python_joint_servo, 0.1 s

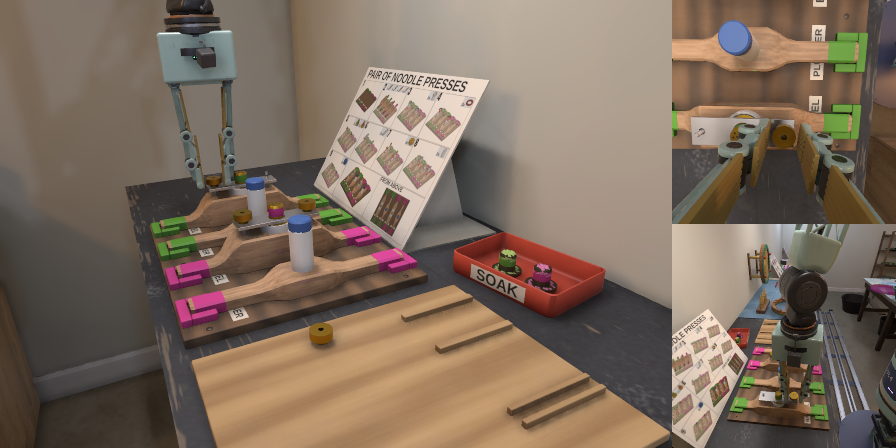R joints -19 33 133 0 14 116, 548 177 97, 0 0 -100, -99 13 0, 35. Torso joints 146. Camera 398 -697 329, 38 85 -37, 90 -42 -3
arm.servo_j([-0.329, 0.575, 2.322, -0.003, 0.247, 2.029])
arm.gripper.move(0.035)
torso.move(0.146)

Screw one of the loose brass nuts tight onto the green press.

arm.servo_j([-0.330, 0.575, 2.323, -0.008, 0.246, 1.694])
